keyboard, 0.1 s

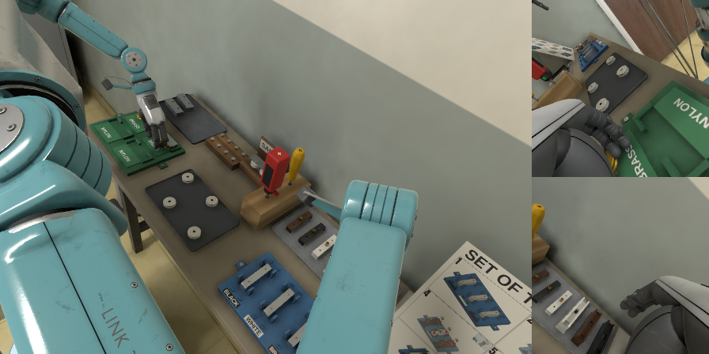R 230 443 288, 0 100 0, 74 0 67, 96, tips 15 -12 123, 21 106 124, 4 106 125. L -224 670 762, 0 100 0, -67 0 74, 40, tips 15 -19 125, 24 -75 126, 6 -74 125. Base. Camera 706, 12 71 70, 99 -17 0

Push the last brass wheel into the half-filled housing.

L> d1 r7 w6 q2 z2
